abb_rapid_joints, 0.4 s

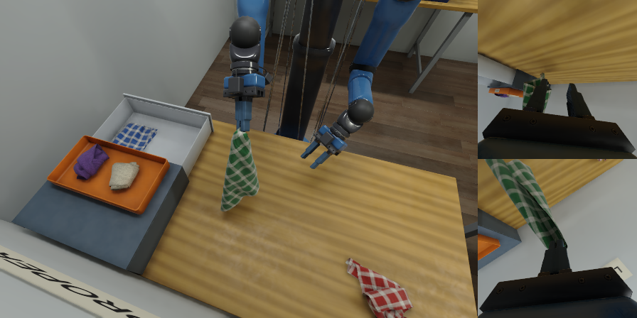R joints -15 21 138 2 -108 29, 547 -84 426, 73 23 -64, 5 92 39, 2. L joints 0 -22 130 29 -70 -39, 421 112 178, 58 -46 -67, 62 78 1, 40. Torso joints 750. Base. Camera 909 60 885, -49 -22 -84, -35 94 -4
T_ROB_R: MoveAbsJ [-15.0,20.6,137.7,1.7,-108.3,29.4], vmax, fine, tool0;
T_ROB_R: g_MoveTo 2.1;
T_ROB_L: MoveAbsJ [-0.3,-22.1,130.3,29.0,-69.8,-39.0], vmax, fine, tool0;
T_ROB_L: g_MoveTo 39.7;
Set_torso [750.1];
Set_base [0.0,0.0,0.0];

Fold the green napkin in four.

T_ROB_R: g_MoveTo 3.0;
T_ROB_L: g_MoveTo 39.1;
Set_base [0.0,0.1,0.0];
